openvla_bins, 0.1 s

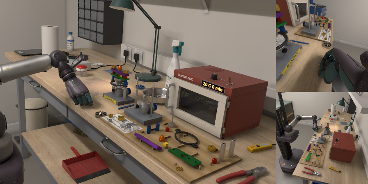R -207 57 1250, 31 82 48, 49 30 -82, 0, tips 18 38 106, 20 52 108, 7 44 64, -10 41 58, -22 41 52. Base. Camera 456, 7 -95 -31

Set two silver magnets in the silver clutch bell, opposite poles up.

130 126 124 122 120 126 1 128 128 128 128 129 128 128 128 129 128 128 128 128 128 128 128 128 128
